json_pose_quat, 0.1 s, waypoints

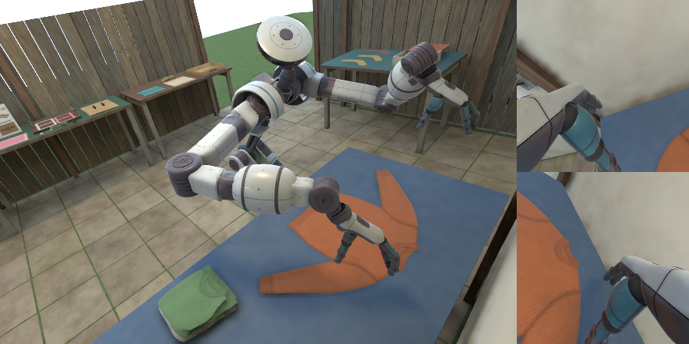R 682 -596 115, 5 -24 -97, 96 27 -1, 119, tips 21 -14 152, 30 130 154, 6 130 155. L 800 -81 324, 0 0 -100, -100 0 0, 119, tips 22 14 152, 30 -130 154, 6 -130 154. Base. Camera 787 -1140 828, -52 65 -56, 83 54 -15
{"right": {"position": [0.682, -0.596, 0.115], "rotation": [0.096, 0.597, 0.792, -0.081], "gripper": 0.119, "thumb": [0.021, -0.014, 0.152], "index": [0.030, 0.130, 0.154], "middle": [0.006, 0.130, 0.155]}, "left": {"position": [0.800, -0.081, 0.324], "rotation": [0.000, -0.707, 0.707, 0.001], "gripper": 0.119, "thumb": [0.022, 0.014, 0.152], "index": [0.030, -0.130, 0.154], "middle": [0.006, -0.130, 0.154]}, "base": [0.000, 0.000, 0.000]}

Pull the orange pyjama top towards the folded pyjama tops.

{"right": {"position": [0.714, -0.521, 0.102], "rotation": [0.038, 0.483, 0.871, -0.078]}, "left": {"rotation": [0.000, -0.707, 0.707, 0.000]}}
